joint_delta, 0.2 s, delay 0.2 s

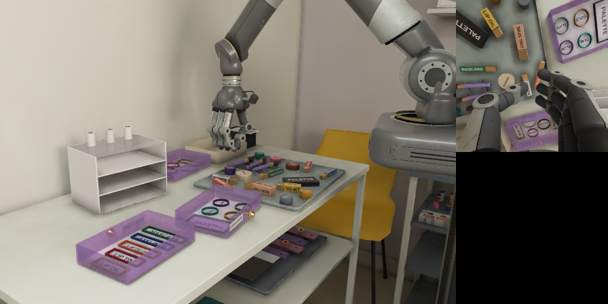R joints -9 37 -25 103 9 60 -109, 580 -71 144, -7 9 -99, 43 90 5, 15, tips 0 -20 173, 30 19 176, 0 19 176, -30 19 176. Torso joints 775. Base. Camera 91 1086 460, 38 -88 -26, -92 -40 1

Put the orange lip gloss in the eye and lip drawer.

R500540508477525491537510t500494503i500505502m500505502r500505502 B500500500
